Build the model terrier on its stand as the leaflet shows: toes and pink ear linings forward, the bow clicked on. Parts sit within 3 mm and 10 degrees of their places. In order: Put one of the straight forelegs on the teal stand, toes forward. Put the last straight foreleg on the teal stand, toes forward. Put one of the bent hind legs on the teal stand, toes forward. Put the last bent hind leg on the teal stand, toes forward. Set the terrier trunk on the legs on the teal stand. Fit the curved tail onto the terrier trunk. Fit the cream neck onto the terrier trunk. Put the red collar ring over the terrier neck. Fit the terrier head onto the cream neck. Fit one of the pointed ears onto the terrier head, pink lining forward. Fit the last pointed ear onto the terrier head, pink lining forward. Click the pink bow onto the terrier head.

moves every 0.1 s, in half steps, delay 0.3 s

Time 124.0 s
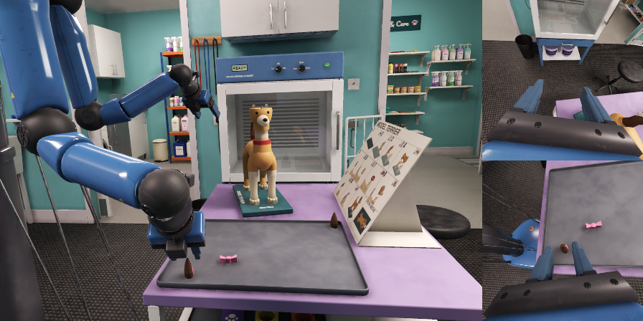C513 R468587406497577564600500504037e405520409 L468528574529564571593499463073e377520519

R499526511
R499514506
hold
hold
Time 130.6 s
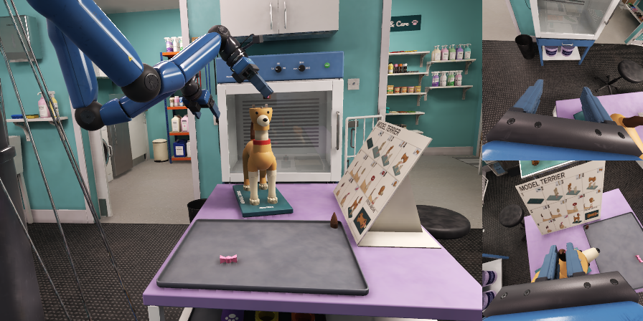C513 R522509509563576486477501403017e438497461 L468529574529564571593499463073e377520519

R502508499
R502520499499502498500
R500522500
R497520500
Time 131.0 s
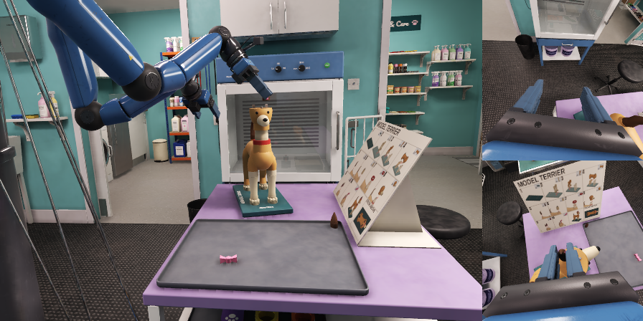C513 R522510509562577486478500403017e438496461 L468528574529564571593499463073e377520519

R499512498
hold
hold
hold
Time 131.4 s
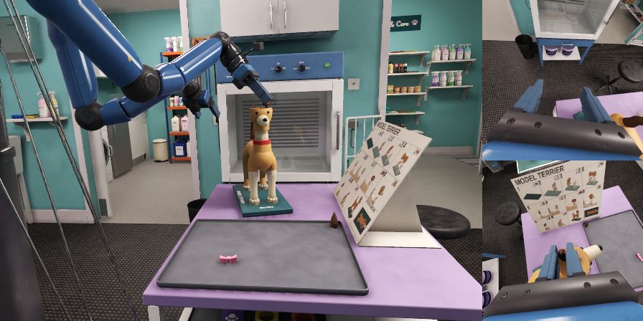C513 R522515509563576485477500403017e437498460 L468528574529564571593499463073e377520519

hold
R500500500500498500500
R501502502
R500504500
R500504500500498500513
hold
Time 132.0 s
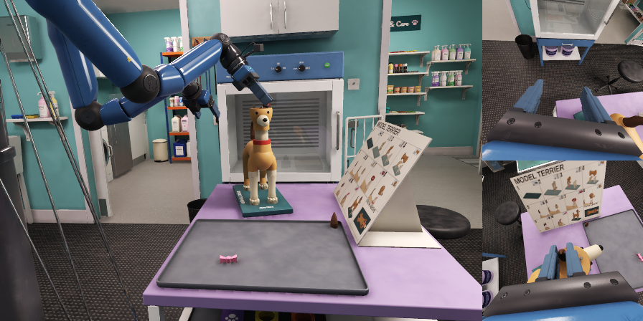C513 R522515509563576485477500403017e437498460 L468528574529564571593499463073e377520519

R500502500500500500500
hold
hold
hold
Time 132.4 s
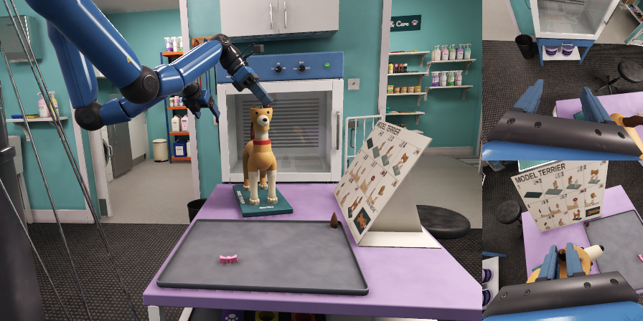C513 R522516509563576486478500402017e437498460 L468528574529564571593499463073e377520519

hold
R499498498
hold
hold
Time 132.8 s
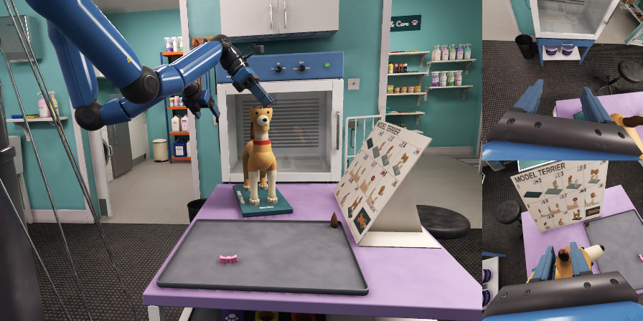C513 R522516509563576486478500402030e437498460 L468528574529564571593499463073e377520519

hold
R490478503
R478454505
R473438501
R478436489
R500452456499496496500
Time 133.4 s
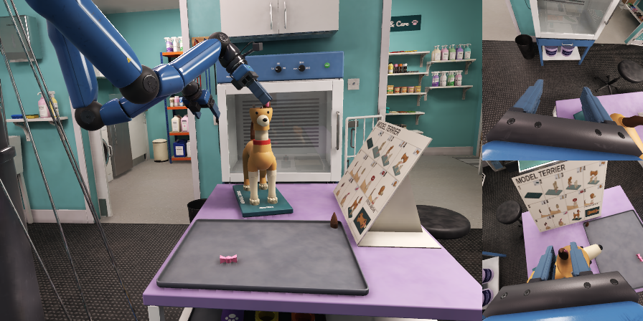C513 R520511510563576486478500402030e436497461 L468528574529564571593500463073e377520519

R521476421499492493500
R537510406499490493500 L500500497501500502500
R544534405498490491500
R545552412498490491500
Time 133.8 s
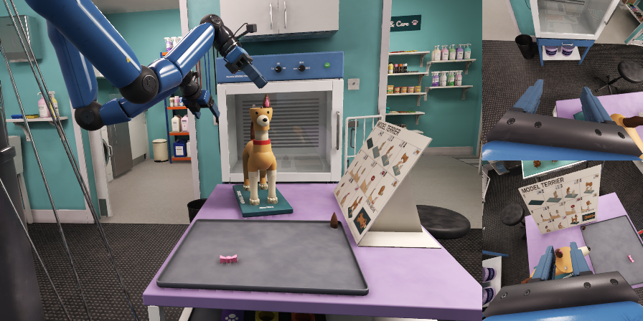C513 R518501504565575487480500402030e436498460 L467528575529564571593499463073e377520519

R544560424498490491510
R543566432498490491500
R543572435500490490500
R542578441500490490500
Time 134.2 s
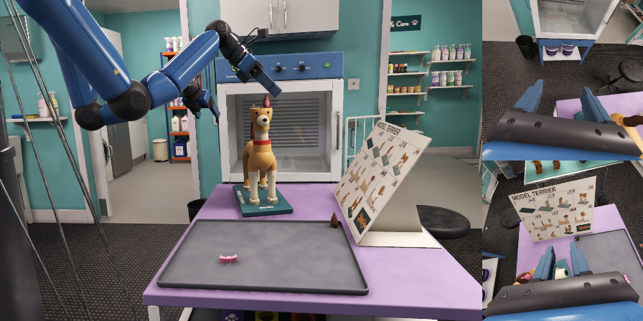C513 R529511482571570493489500401030e433509442 L468528574528564571593500463073e377520519

R541582446500490490500
R542588456500488490500
R541592465500488490500
R537596473500490490500
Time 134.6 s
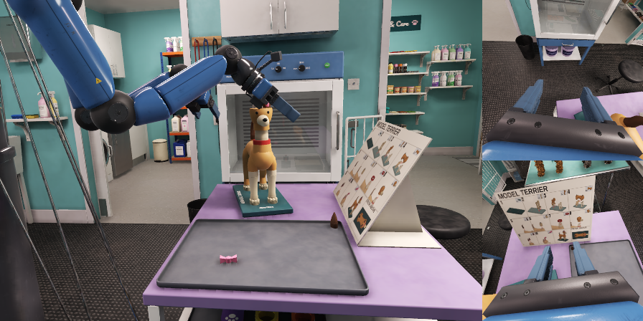C513 R538528469576565498497500400040e428514431 L467529574528564571593500463073e377520519

R536598484501490492500
R538596493
R538588500500498497500
R538572503
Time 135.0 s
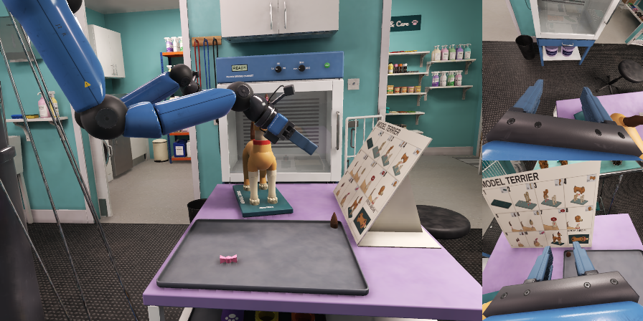C513 R546546462580560503504500400040e427515427 L467528574528564571593500463073e377520519

R532554505
R518528503
R504508502
hold
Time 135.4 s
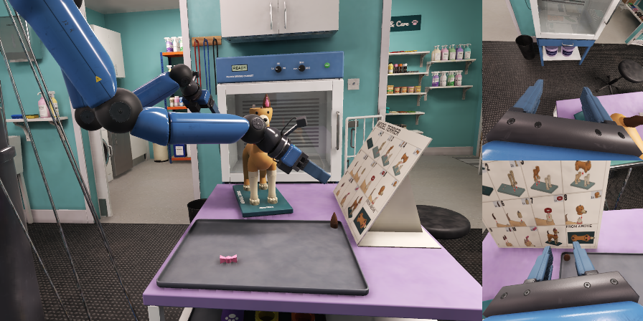C513 R555564462581559505506500400040e434512429 L468529574528564571593500463073e377520519

hold
L500498500
R500502500 L500500500
R500510500e500510500 L500510500e500510500
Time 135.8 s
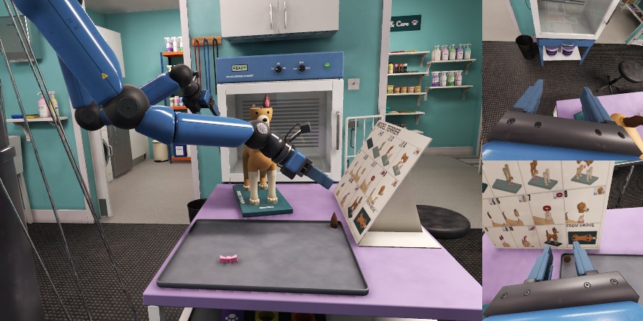C513 R556567462581559505506500400040e437510430 L467528574528564571593500463073e377520519

R500524500e500526500 L500526500e500526500
R500540500e500538500 L500540500e500538500
R500548500e503540500 L500548500e497542500
R500548500e503540500 L500548500e497542500
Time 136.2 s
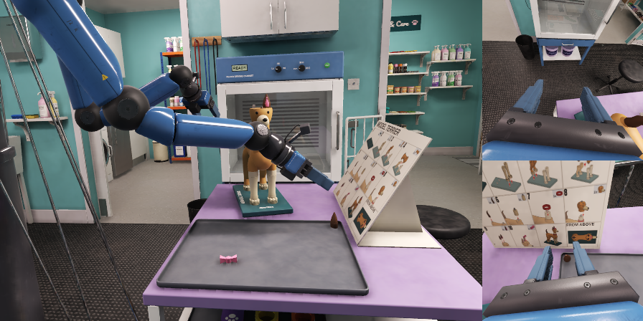C513 R556569462581559505506500400040e437512430 L467531574528564571593500463073e377522519

R501544502e503540500 L500542500e500540500
R500536500e499542498 L500536500e503540500
R500522500e495540497 L500524500e504536502
hold
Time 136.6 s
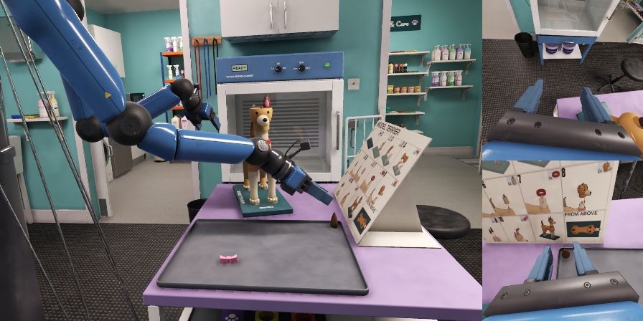C513 R556579462581559505506500400040e438519430 L468541574528564571593500463073e377529519

hold
hold
hold
hold
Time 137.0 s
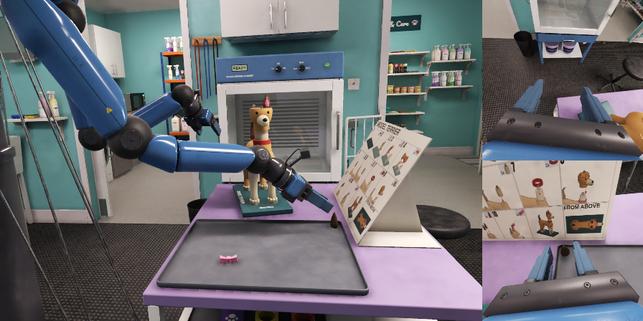C513 R556583462581559505506500400040e437526430 L468545574529564571593500463073e378536519

R511518501
R521536501
R524538501 L500500500
R523534500
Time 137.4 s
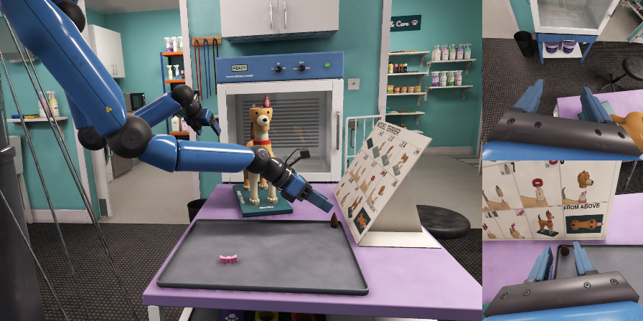C513 R557585462581559505506500400040e439525430 L467545574528564571593500463073e377536519

R518528501
R511520501
R504510502
hold
